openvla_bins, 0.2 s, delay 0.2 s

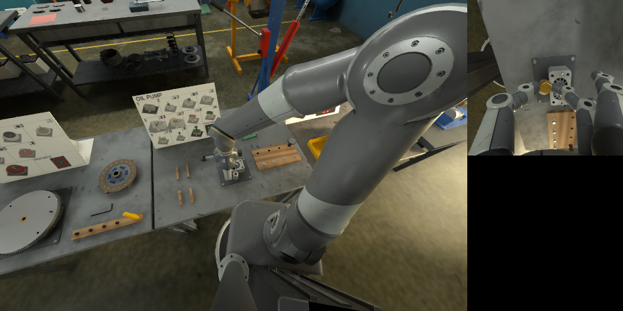R -32 65 739, -1 50 87, -14 -86 49, 19, tips 0 -21 176, 30 95 177, 0 21 178, -30 100 175. Base. Head 8 60. Camera 792, 0 -50 -87

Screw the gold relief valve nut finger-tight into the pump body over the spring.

135 133 137 128 132 135 7 128 128 128 128 128 128 128 128 128 128 128 128 128 128 128 128 128
